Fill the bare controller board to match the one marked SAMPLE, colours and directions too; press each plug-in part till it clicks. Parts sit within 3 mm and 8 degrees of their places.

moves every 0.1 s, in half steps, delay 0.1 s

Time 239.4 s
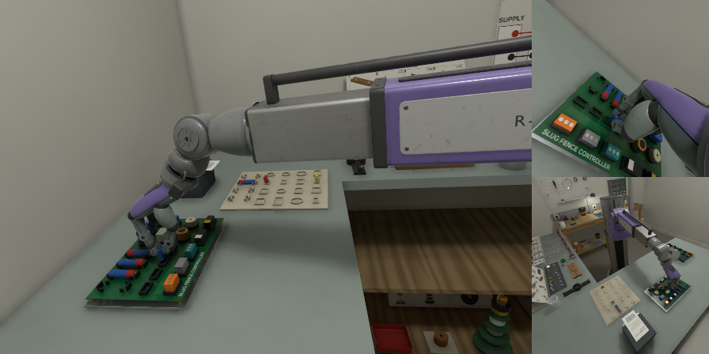C522 R441581374500600500401500513003t515538621i523556621m506555623r492529564l483531556e493529365

hold
R503498501
hold
R502500499498498501500
R501500497498496501500
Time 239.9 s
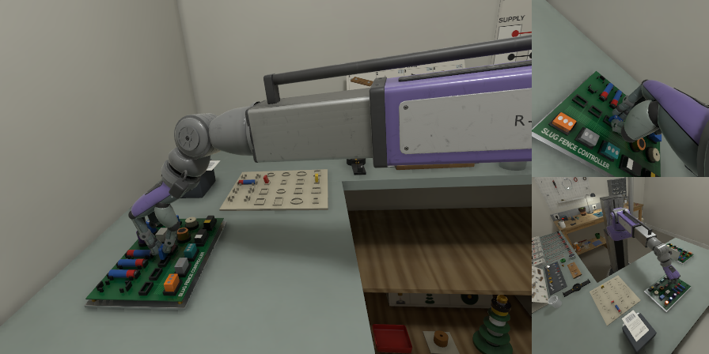C522 R442581374500600500401500513003t515538621i523556621m506555623r492529564l483531556e493529366

R501500497499494503500
R501500497
R502506499
R502512499498500501500
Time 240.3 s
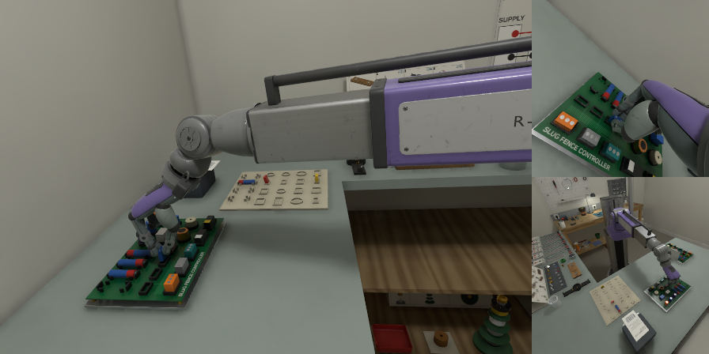C522 R441581373499600499401499510003t515538621i523556621m506555623r492529564l483531556e494530366

R503510501
R503506501
hold
hold
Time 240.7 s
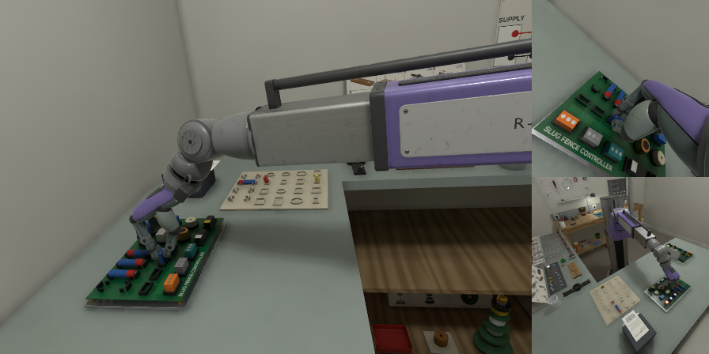C522 R441583373498600499401499510003t515538621i523556621m506555623r492529564l483531556e494531366

R503510501t502522490i499489497m499488494
R503516501t503525488i498487496m499486493
R503520501t503526487
R503522501
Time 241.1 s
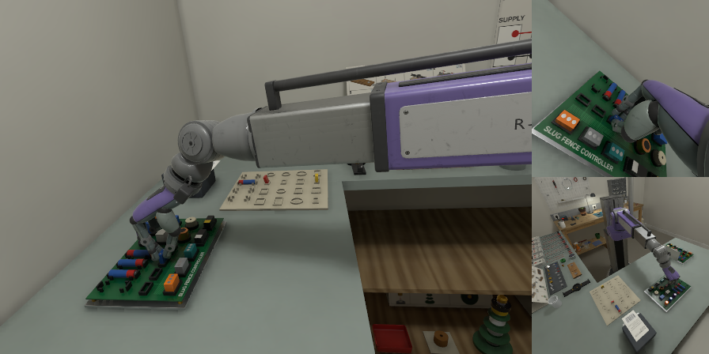C522 R441583373498600499401498510002t515538621i523555621m503555623r492529564l483531556e494532366

Rm503487493
R503514501
hold
hold
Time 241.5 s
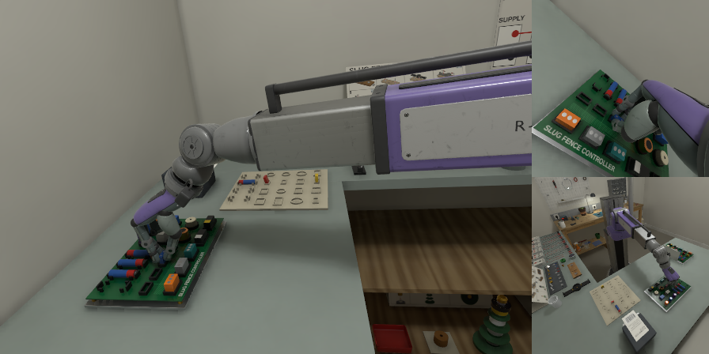C522 R441584373498600499401498510002t515538621i523555621m503555623r492529564l483531556e494532366

R503504501t501513495i499494498m502492497r500500499
R504496501t499500500i500499500m499500500r500500501l500500501
R504496501t500499500i500501500m499500500r499500500l499500500
Rm499500499r500500499l501500500
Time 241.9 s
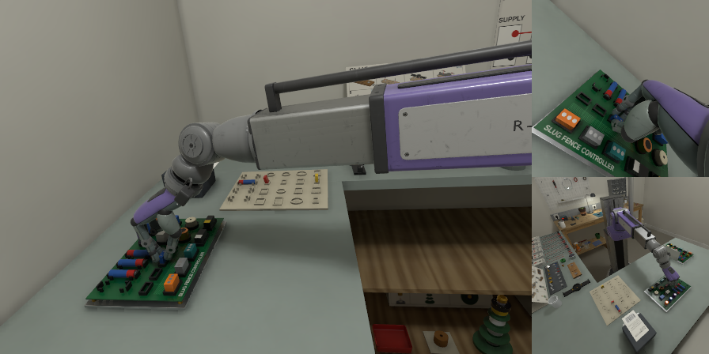C522 R442584373499600499401499510005t515536622i524557622m502556623r492529565l483531557e494532366

Rt500500499m500500499r500500499l501500500
Rt500499499i500501500m500501499
R502496499t500495500i500505501m499505500r500500501l500500501
R502492499t500494500i500507501m500507499r500500505l500500505
R503480501t500496501m503505500r499501509l500499507
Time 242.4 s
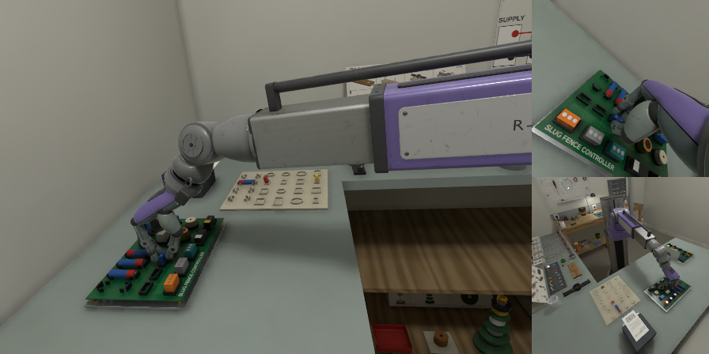C522 R442583373499600499401499510014t515532621i524562623m502562623r492529566l483530558e494531366

R505470509i500502500l499501507
R520474539501500497500r499502506l500501505
R538484571500502494500t500502500i500498500m502500500r500502505l500502508
R549492595499502492500t501504499
